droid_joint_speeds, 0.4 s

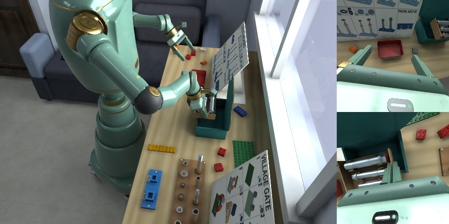R joints 66 36 -97 100 59 -77 -76, 487 -161 116, 42 0 -91, -5 -100 -2, 3. L joints -17 36 -8 134 41 -67 29, 376 241 176, 67 -25 -70, -35 -94 0, 110. Torso joints 431. Base. Camera 416 -1011 980, -8 70 -71, 99 12 0

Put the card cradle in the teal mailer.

[0.01, -0.05, 0.02, -0.17, 0.05, 0.11, -0.15, 1.00, 0.00, 0.00, 0.00, 0.00, 0.00, 0.00, 0.00, 0.00, 0.000, 0.000, 0.000, 0.000]
